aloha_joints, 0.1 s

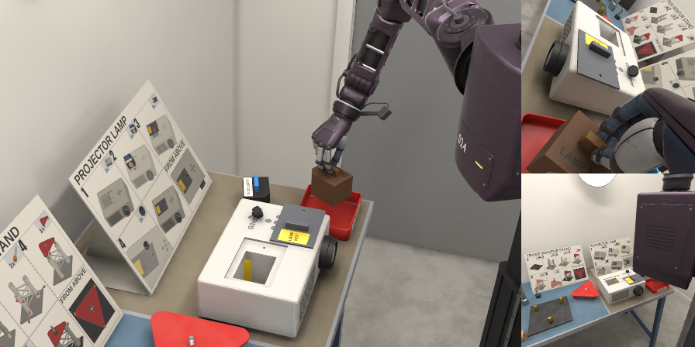R joints 58 94 -135 83 31 36 28, 184 -486 944, 0 1 -100, 84 54 1, 3, tips 13 32 104, 20 47 105, 6 47 105, -9 35 47, -18 35 43. Torso joints 873. Base. Camera 641 911 1926, -17 -81 -57, -98 19 2
[1.014, 1.645, -2.360, 1.440, 0.539, 0.624, 0.487, 0.04, 0.013, 0.032, 0.104, 0.020, 0.047, 0.105, 0.006, 0.047, 0.105, -0.009, 0.035, 0.047, -0.018, 0.035, 0.043, 0.873, 0.000, 0.000, 0.000]

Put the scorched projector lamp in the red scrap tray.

[0.989, 1.585, -2.399, 1.407, 0.668, 0.638, 0.392, 0.00, 0.020, 0.073, 0.075, 0.015, 0.026, 0.093, 0.003, 0.026, 0.091, -0.009, 0.035, 0.047, -0.018, 0.035, 0.043, 0.874, 0.000, 0.000, 0.000]
